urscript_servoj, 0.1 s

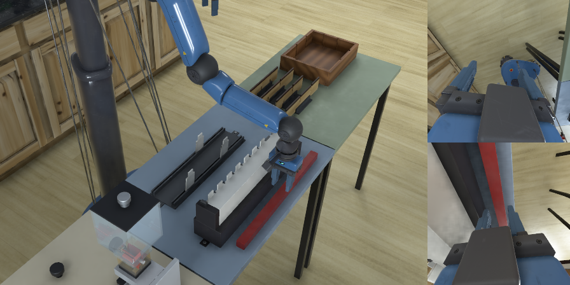R joints 58 16 63 0 -80 -88, 315 -588 71, -1 1 -100, 51 -86 -1, 40. L joints 23 17 86 0 -103 -23, 501 395 202, 0 0 -100, 0 -100 0, 94. Torso joints 845. Base. Camera -346 -1511 1202, 31 69 -65, 91 -41 0
servoj([1.0055, 0.2818, 1.0998, -0.0021, -1.3885, -1.5446]) # right
rq_move(147) # right
servoj([0.4037, 0.2910, 1.4993, 0.0002, -1.7904, -0.4037]) # left
rq_move(0) # left
set_torso([0.845])
set_base([0.000, 0.000, 0.0000])

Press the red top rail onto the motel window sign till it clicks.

servoj([1.0046, 0.2993, 1.0149, -0.0025, -1.3158, -1.5433]) # right
servoj([0.4047, 0.2910, 1.4985, 0.0004, -1.7898, -0.4047]) # left
set_base([0.000, 0.000, -0.0001])
